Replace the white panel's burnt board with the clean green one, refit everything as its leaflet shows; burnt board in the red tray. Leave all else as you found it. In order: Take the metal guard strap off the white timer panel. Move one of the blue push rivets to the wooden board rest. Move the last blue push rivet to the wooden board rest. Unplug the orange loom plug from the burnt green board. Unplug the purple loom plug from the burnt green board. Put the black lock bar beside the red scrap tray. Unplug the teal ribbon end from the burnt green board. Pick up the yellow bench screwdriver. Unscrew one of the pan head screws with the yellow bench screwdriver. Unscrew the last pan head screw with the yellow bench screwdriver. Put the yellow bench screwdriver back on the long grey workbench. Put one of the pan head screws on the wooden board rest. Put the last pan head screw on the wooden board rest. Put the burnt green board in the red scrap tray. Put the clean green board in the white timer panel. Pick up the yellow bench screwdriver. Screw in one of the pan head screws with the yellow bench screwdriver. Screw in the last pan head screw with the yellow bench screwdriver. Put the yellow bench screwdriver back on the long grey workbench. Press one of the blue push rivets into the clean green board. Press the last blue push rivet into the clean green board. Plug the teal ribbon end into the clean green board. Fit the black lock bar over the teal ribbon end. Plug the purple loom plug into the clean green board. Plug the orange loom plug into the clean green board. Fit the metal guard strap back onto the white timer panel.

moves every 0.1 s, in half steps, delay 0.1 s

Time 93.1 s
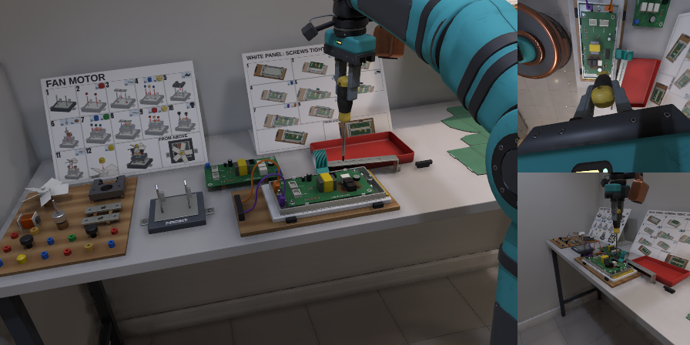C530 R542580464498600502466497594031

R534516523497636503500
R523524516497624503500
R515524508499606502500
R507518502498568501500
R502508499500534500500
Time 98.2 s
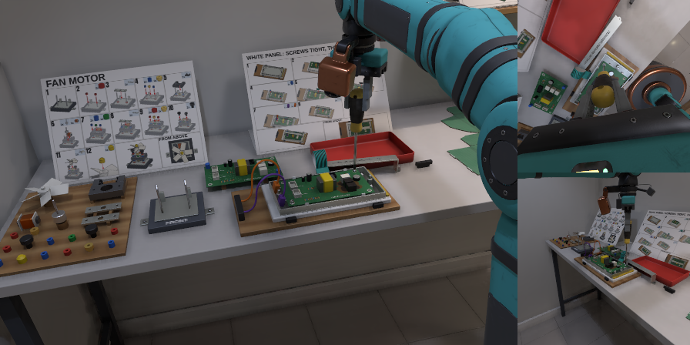C530 R548590472501600503582500443031

R500496500500632500500
R500496500501634502500
R500496500501636502500
R500498500500636500500
R502498501500636500500
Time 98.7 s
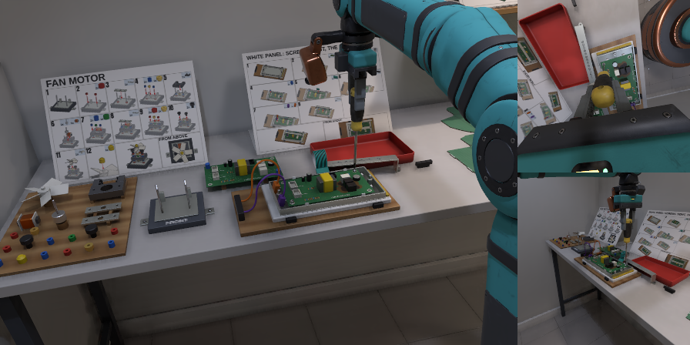C530 R548589472502600500502500400031

R502498501502636499500
R502498499502636499500
R502496499500638500500
R504496499500638500500
R504496499500638500500
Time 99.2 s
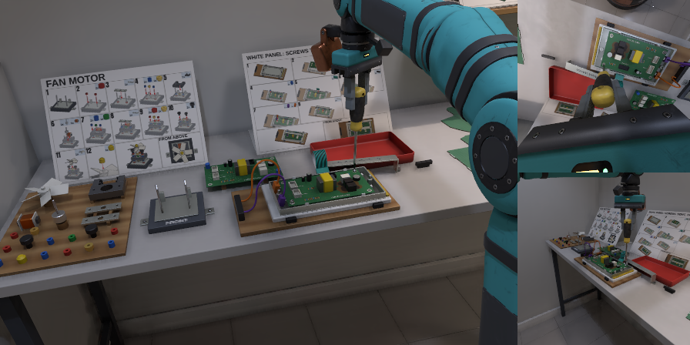C530 R548590472502600498416500446031

R503496497500636500500
R503496497500636500500
R503498497500636500500
R503498497499636498500
R503498495499636498500
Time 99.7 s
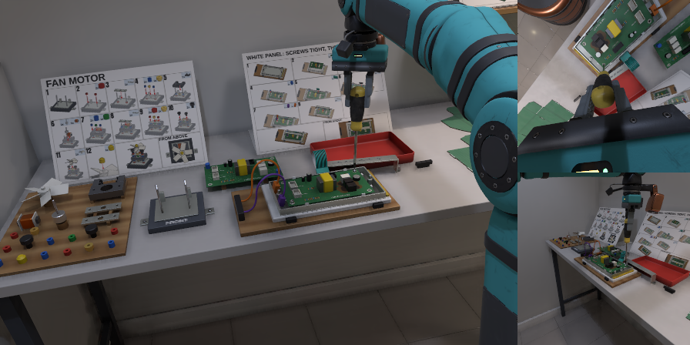C530 R549589473499600497410500544031

R503496495500636500500
R501496496500638500500
R501496496500638500500
R501498498498638501500
R501498496498636501500
